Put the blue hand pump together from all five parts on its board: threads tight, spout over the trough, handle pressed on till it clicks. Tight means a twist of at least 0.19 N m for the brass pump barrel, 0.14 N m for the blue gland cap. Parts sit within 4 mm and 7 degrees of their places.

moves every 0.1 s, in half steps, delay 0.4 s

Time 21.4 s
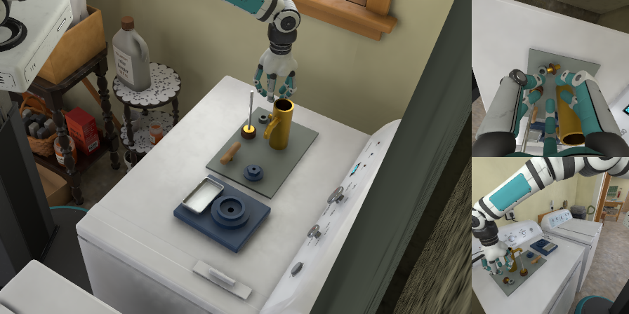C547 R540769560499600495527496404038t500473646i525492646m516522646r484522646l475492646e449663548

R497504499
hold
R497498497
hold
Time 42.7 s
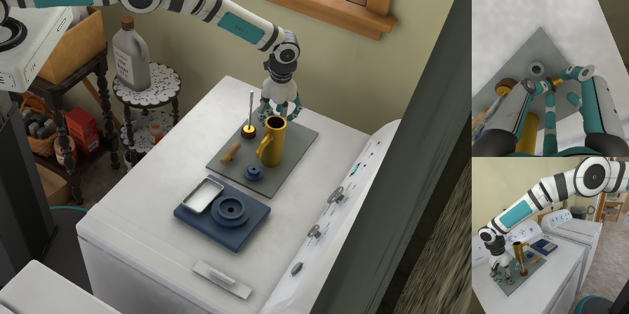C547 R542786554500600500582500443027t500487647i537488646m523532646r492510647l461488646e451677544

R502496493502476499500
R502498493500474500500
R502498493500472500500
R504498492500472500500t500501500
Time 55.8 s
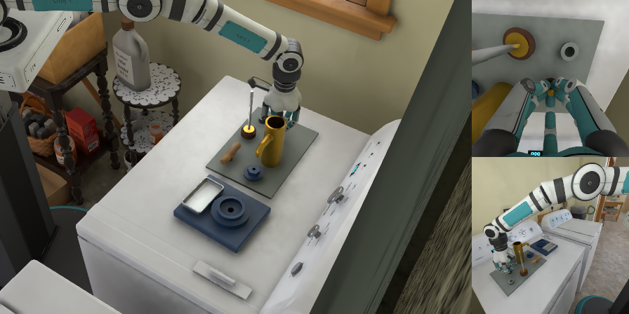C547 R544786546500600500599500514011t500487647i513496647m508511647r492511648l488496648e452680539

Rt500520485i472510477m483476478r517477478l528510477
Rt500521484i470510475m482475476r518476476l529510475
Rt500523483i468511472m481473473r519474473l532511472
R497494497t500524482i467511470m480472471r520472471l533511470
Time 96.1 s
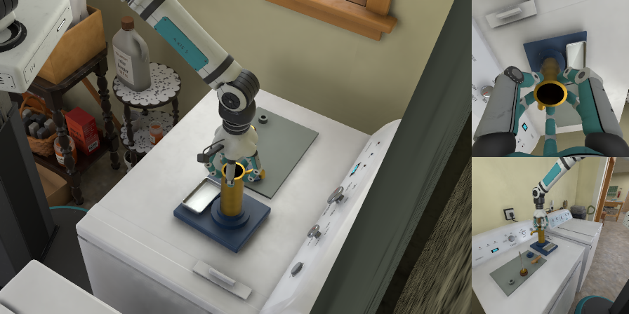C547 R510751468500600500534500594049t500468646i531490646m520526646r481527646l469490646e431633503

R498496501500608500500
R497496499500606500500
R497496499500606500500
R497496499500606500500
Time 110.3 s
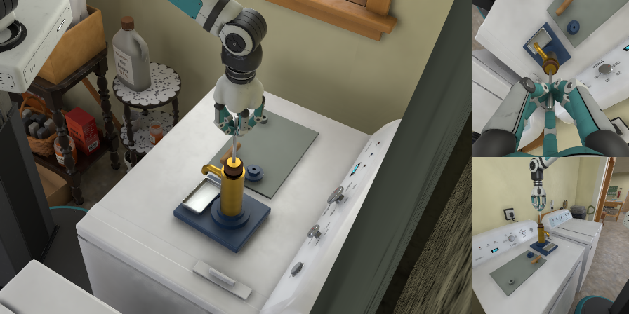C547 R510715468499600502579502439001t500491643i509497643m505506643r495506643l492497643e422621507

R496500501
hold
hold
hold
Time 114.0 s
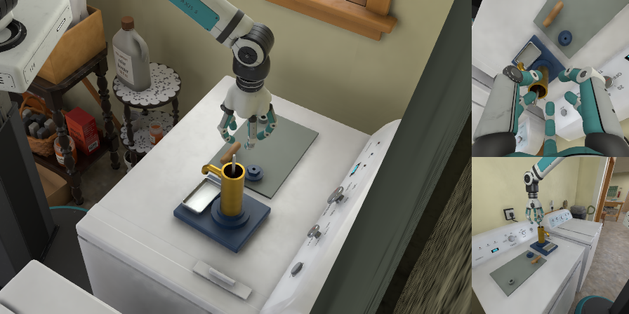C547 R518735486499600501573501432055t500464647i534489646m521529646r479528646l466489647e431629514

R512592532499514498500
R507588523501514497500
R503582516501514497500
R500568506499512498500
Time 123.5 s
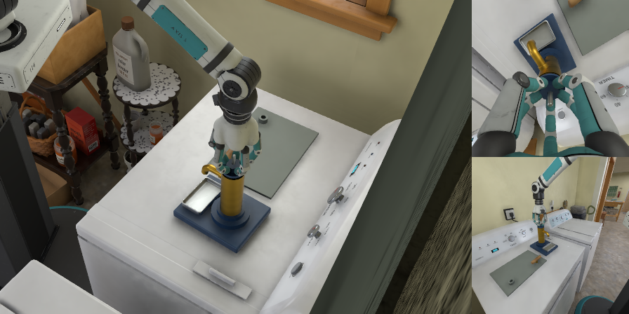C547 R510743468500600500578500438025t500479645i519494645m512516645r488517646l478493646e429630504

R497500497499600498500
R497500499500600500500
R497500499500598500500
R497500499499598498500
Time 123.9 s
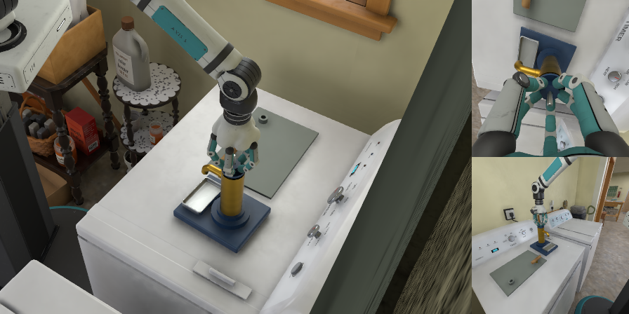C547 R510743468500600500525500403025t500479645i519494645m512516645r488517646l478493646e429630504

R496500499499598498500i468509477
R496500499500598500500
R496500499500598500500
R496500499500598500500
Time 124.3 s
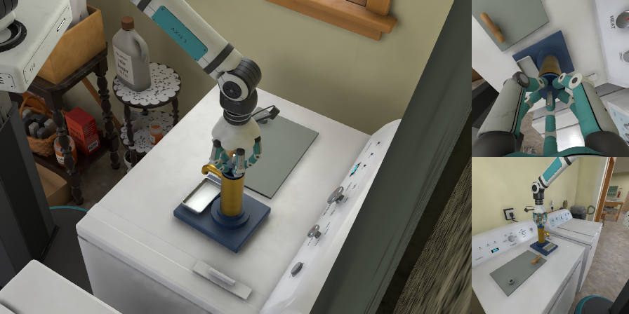C547 R510743468500600500453500412025t500479645i519494645m512516645r488517646l478493646e429630504

R496500499500598500500
R496500499498592501500
R496500499498558501500
R496500499500522500500
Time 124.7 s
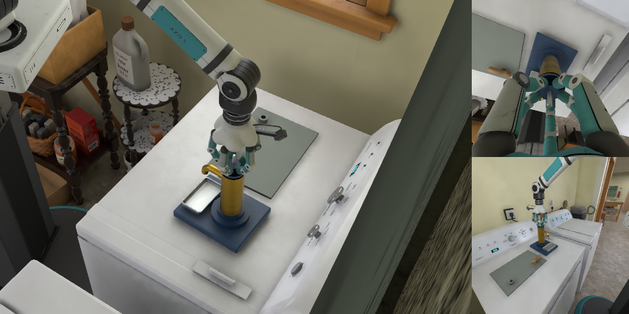C547 R510744468500600500403500475025t500479645i519494645m512516645r488517646l478493646e429630504

hold
Rm481476480
R497502499t500520487i475507484m485481486r516474479l530510479
R497500499498496501500t500507497i491502496m495493497r505489495l511504495
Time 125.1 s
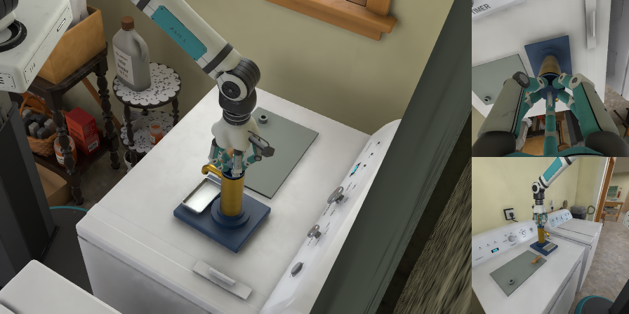C547 R510744468500600500402500519025t500479645i519494645m512516645r488517646l478493646e429630504

R497498499498494501500t500499500i500500501m500499500r500499500l500500501
R498496501500494500500i501500500m500500499r499500500l499500500
R498496501500492500500t500500499m500500499r500500499
R498498501500486500500t500500499i500500499m500500499r500500499l500500499
R498496501500476500500t500498499i502499499m502502499r499502499l499500499
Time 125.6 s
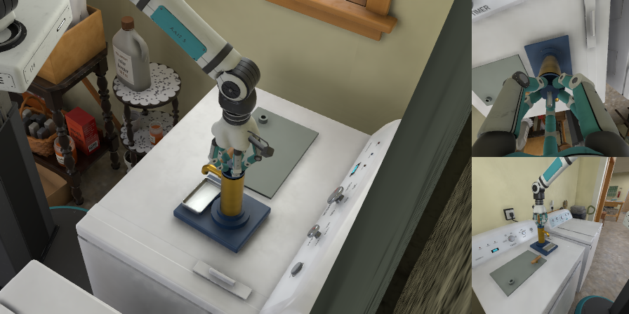C547 R510743468500600500402500518028t500477646i520493646m512517646r487518646l477492647e429630504

R498496501500444500500t500497499i503498499m502503499r499503499l498500499
R498498501500414500500t500497500m502502500l498500499
R498498501500400500500i501499500r499501500l499500500
R498498501500396500500t500501500
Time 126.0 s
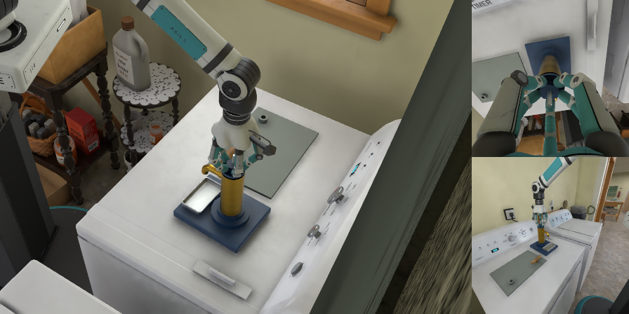C547 R510743468500600500401500510030t500476645i521493646m513518645r486519646l475492646e429630504

R497498499500396500500
R497498499502396499500t500501501i502500501m500501501r499501501
R497498499502396499500t500499501i503500501m501502501l499500501
R498498501500398500500t500498501r499502501
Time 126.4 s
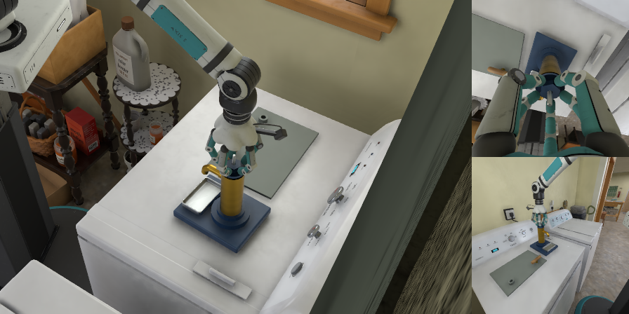C547 R510743468500600500419500441036t500473645i524492645m515520645r485521645l474492646e429630504

R496498501500398500500m501502501
R498498501500396500500
R497498499500396500500t500499501m501501501
R498498501500398500500i501499500
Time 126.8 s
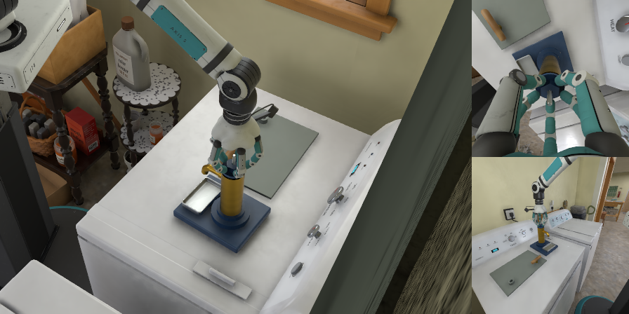C547 R510743468500600500484500401038t500473646i526492646m516522646r484522646l473492647e429630504

R498498501500398500500t500499500
R498498501500396500500
R497498499500396500500
R497498499500396500500
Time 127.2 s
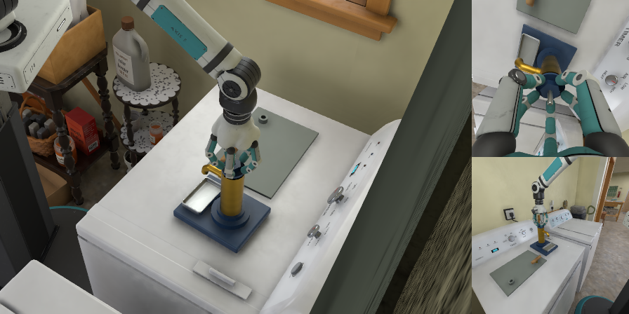C547 R510743468500600500549500413040t500472647i526492646m516523647r484523646l473491647e429630504

R496498501500398500500
R496498501500398500500
R498498501500396500500
R497498499500396500500
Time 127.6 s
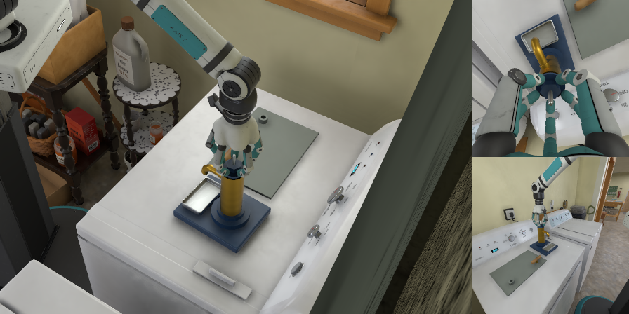C547 R510743468500600500598500482041t500471646i527491646m517523647r484523646l473491647e429630504

R497500499500396500500
R498498501500398500500
R498498501500398500500
R498498501500396500500
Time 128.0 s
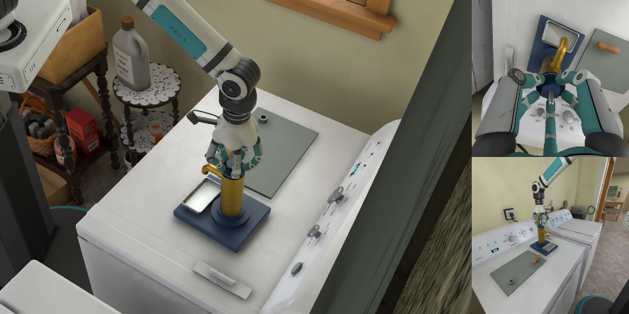C547 R510743468500600500588500548041t500471646i527491646m517523647r484523646l473491647e429630504

R496498501500396500500
R498498501500396500500
R497498499500398500500
R497498499500398500500
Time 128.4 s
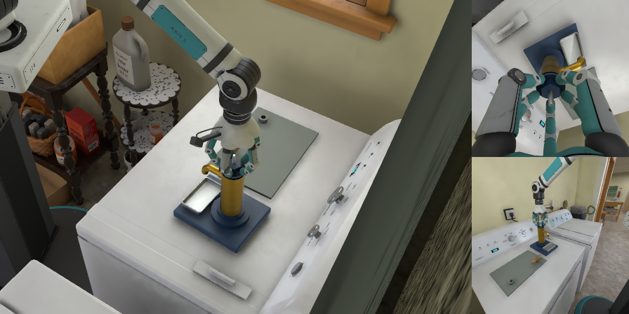C547 R510743468500600500520500598041t500471646i527491646m517523647r484523646l473491647e429630504

R497498499500398500500
R498498501500424500500
R496498501500464500500
hold
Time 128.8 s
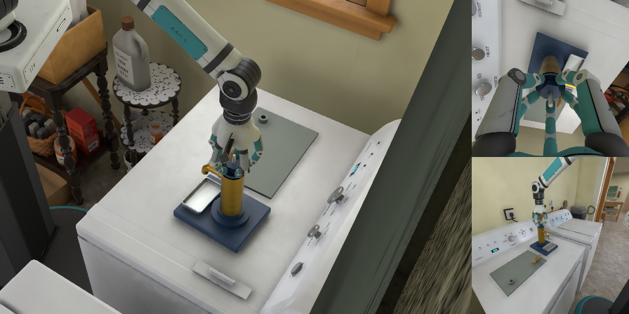C547 R510743468500600500454500589041t500471646i527491646m517523647r484523646l473491647e429630504

hold
Ri501500500m499499500l501500500
R498498501499502498500t500503500i497501500m497496500r502497500l504501500
R498498501499504498500t500504500m497495500r502496500l505501500
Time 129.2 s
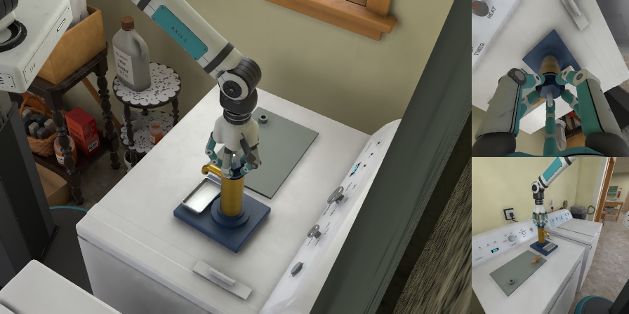C547 R510743468499600500420500560041t500471646i527491646m517523647r484523646l473491647e429630504

R498498501500506500500t500504500i496501500m497495500r503496500l505501500
R497498499500508500500t500504500i496502500m499499499r503496500l504501499
R497498499500514500500t500504500i496502500l503501500
R498498501500524500500t500501500i500501500m498497499r501499499l502501499
R498500501500554500500t500508496i488504494m490487493r508488493l514504493
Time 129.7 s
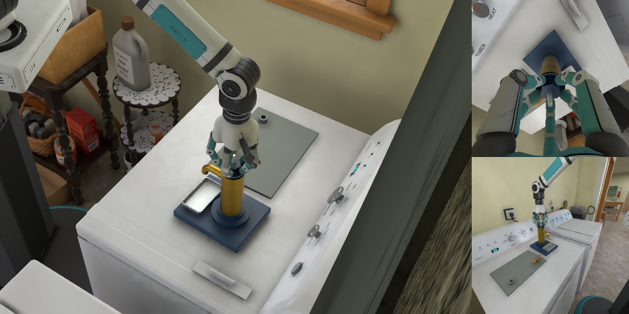C547 R510743468500600500421500562035t500474646i525492646m515520647r485521647l476492647e429630504

R497500499500586500500t500516491i477508486m484478485r514479485l524507485
R497498499500600500500t500516490i476508485m484478484l524507485
R497498499500604500500t500517490i475509484m484477483r515480485l525507484
R497496499499604498500t500518490i474509483m484476482r515479484l526508483
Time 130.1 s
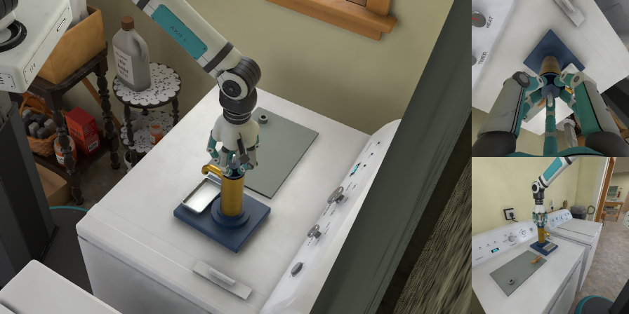C547 R510743468500600500432500573030t500477647i523492647m514519647r487519647l478493647e429630504

R497496499499604498500t500519488i472510480m482474479r517477481l528508480
R497496499500604500500
R497496499500604500500l528508481
R497496499500604500500t500520488i471510480m482473479r517476481l529508480
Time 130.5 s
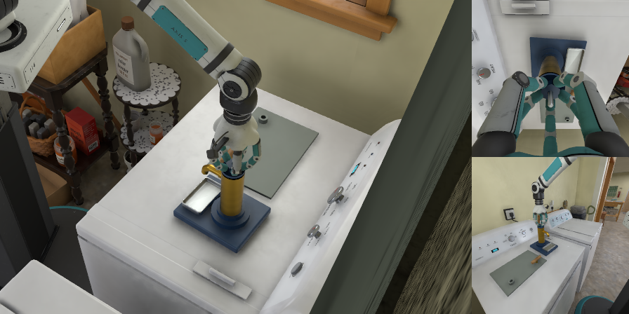C547 R510743468499600500500500600026t500478645i522492646m512518646r488517645l480494645e429630504

R497496499500602500500t500521487i470511478m481472477r518475479l530508479
R497496499500602500500i469511478m481471476l531509478
R497496499498604501500
R497496499498604501500
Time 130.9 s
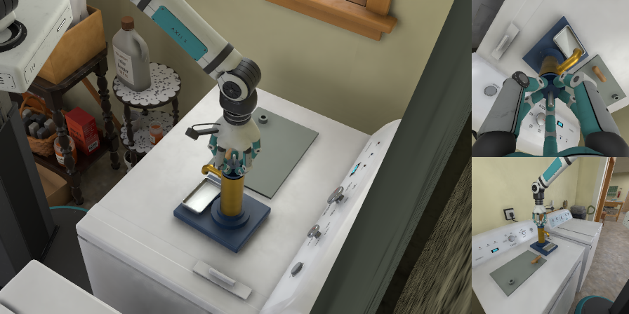C547 R510744468500600500577500564026t500479645i522492645m512517646r488517645l481494645e429630504

R497496499500604500500
R497496499500604500500m481472477l530508479
R497496499500604500500
R498496501500602500500
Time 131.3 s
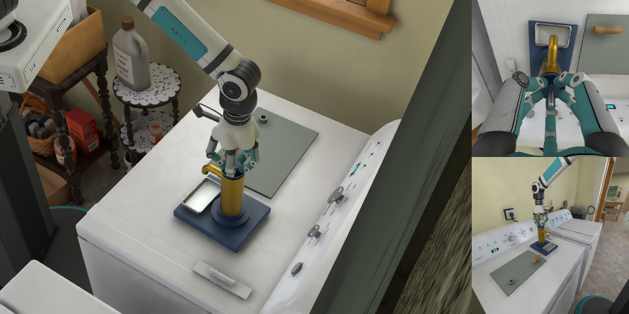C547 R510744468500600500600500502026t500479645i522492645m513517646r488517645l481494645e429630504

R498496501500602500500
R497496499498604501500
R497496499498604501500
R498496501500604500500m482471477r518476480
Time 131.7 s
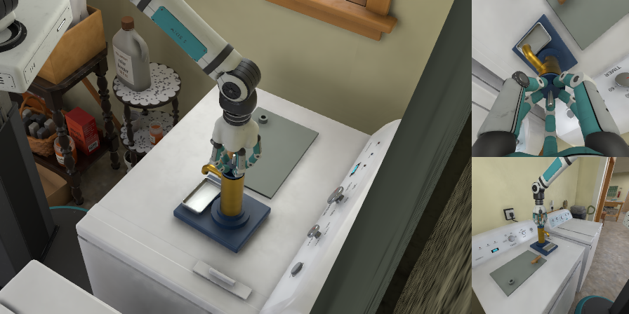C547 R510744468500600501572500431026t500479645i522492645m512517646r488516645l481494645e429630504

R497496499500604500500
R497496499500604500500
R498496501500604500500
R497496499500604500500
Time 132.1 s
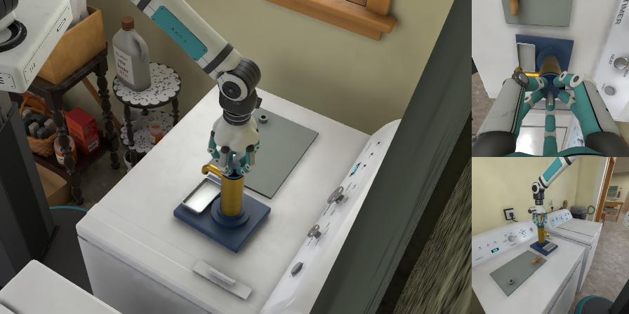C547 R510744468500600500494500400026t500478645i521492645m512517646r488516645l481493645e429630504

R497496499500602500500
R497496499500602500500
R497496499500604500500
R497496499500604500500
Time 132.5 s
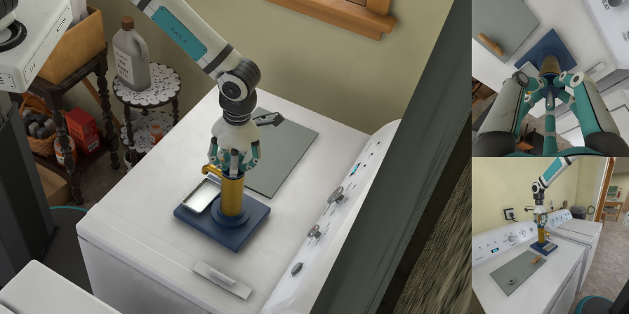C547 R510744468500600500432500426026t500478645i521492645m512517646r488516645l481493645e429630504

R497496499500576500500i470512478m483471477l530508479
R497496499500536500500
hold
hold
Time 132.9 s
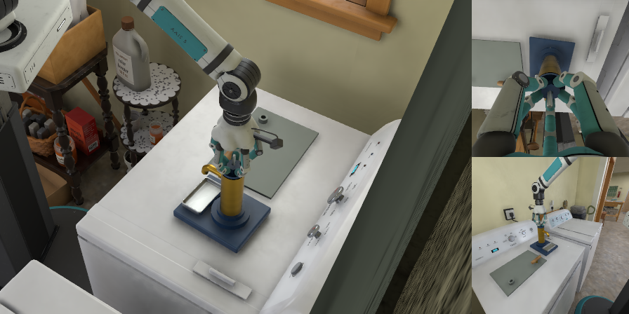C547 R510744468500600500400500504026t500478645i521492645m512517646r488516645l481493645e429630504

Rt500520488m483472478r517478482l529507480
R497496499499496498500t500510495i484506491m492485491r509488492l515504492
R497496499499494498500t500499500i499500500m500499500r500499500l501500500
R497496499500494500500i501500500m501500500r500501500l499500500
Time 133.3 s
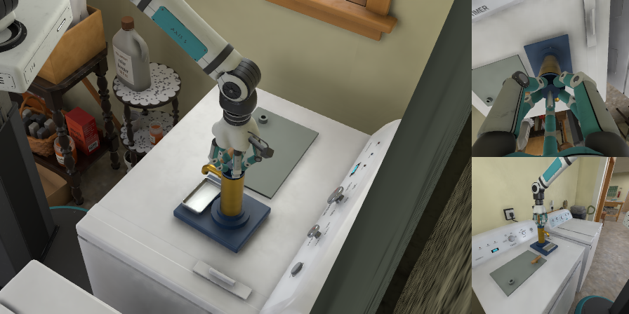C547 R510744468500600500402500520026t500478645i522492645m512517646r488516645l481493645e429630504

R497496499500492500500
R497498499500486500500t500500499i500500499m500500499r500500499l500500499
R497498499500474500500t500499499i501499499m501500499r500501499l500500499
R497498499500444500500t500497500i503499500m502501499r499502499l498499499
R498498501500414500500i502499500
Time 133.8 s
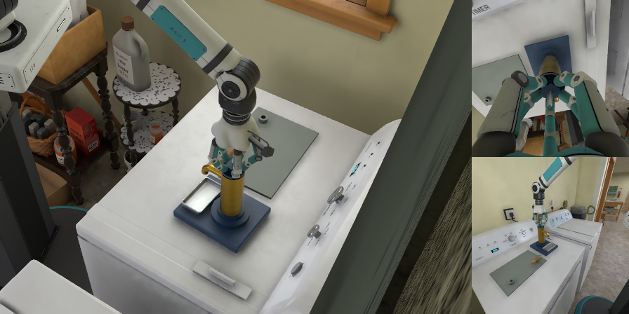C547 R510744468500600500402500517030t500476646i523492646m513519647r486518646l478493646e429630504

R498498501500398500500t500499500i501500500m502501499
R497500499500396500500t500501500m501500500r501501499
R496500499500396500500r501500500l500501500
R496498499500396500500m500500501
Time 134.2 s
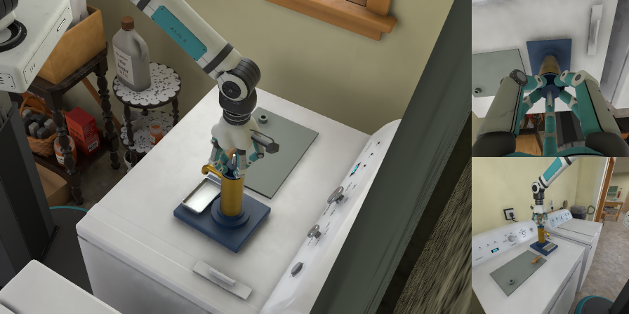C547 R510744468500600500400500495033t500475645i524491645m514520646r485519646l478492646e429630504

R498496501500396500500
R498498501500398500500t500499501i501500501m501502501r499501501l498499501
R498500501501398502500t500497501m501502500r498502501
R498500501501396502500t500498501l498499501
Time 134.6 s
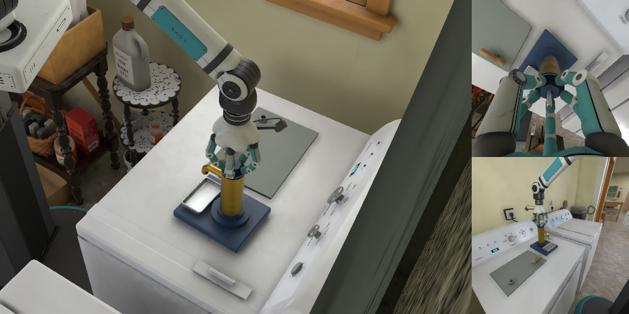C547 R510744468500600500432500427035t500474645i525491645m516521646r485521645l476492645e429630504

R498498501502396499500
R497496499502396499500t500499500i501500500l499500500
R496496499500396500500t500499500m500501500r499501500l499500500
R496498501500396500500l499500500
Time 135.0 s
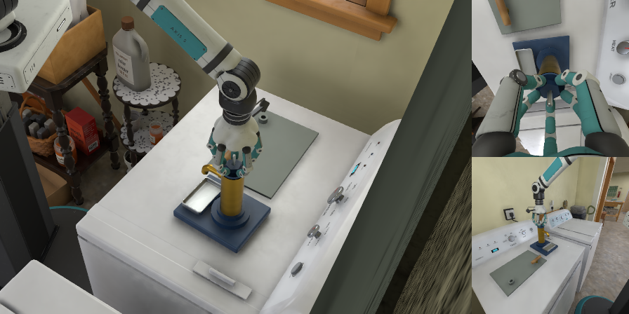C547 R510744468500600500502500400037t500474646i526491646m516522647r485521646l475491646e429630504

R498498501500398500500
R498498501500398500500t500499500
R498498501500396500500
R497498499500396500500
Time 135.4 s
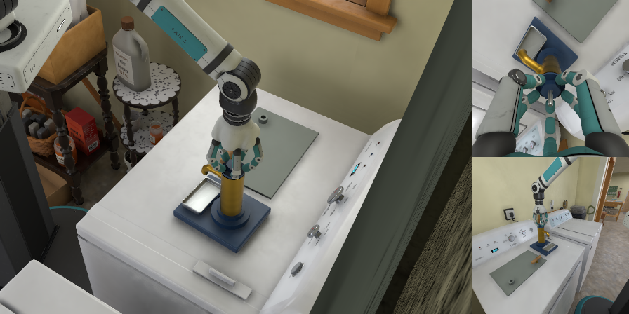C547 R510744468500600500572500431040t500472646i527491646m517523646r484522646l474491646e429630504

R497498499500396500500
R498498501500396500500
R498498501500396500500
R498498501500398500500
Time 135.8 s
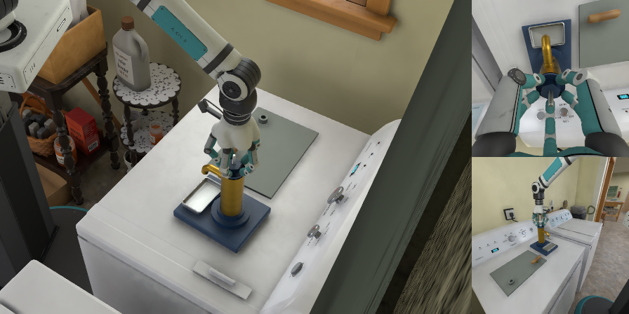C547 R510744468500600500599500511041t500471646i527491646m517523646r483523646l473491646e429630504

R497498499500398500500
R496498499500396500500
R496498501500396500500
R498498501500396500500
